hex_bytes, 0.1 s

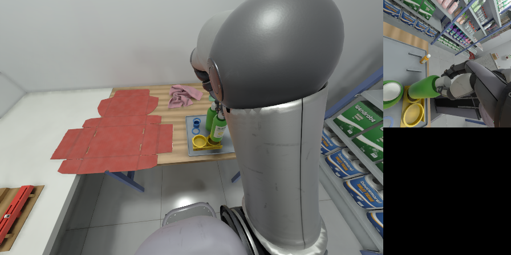R 116 356 326, 0 100 0, 80 0 -59, 20, tips 13 23 104, 20 55 105, 5 56 105, -8 36 47. Base. Camera 573, 0 81 59, 100 0 0

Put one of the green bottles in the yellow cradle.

7FA802804800800800EDA800800800800800800800800800800800800800800800
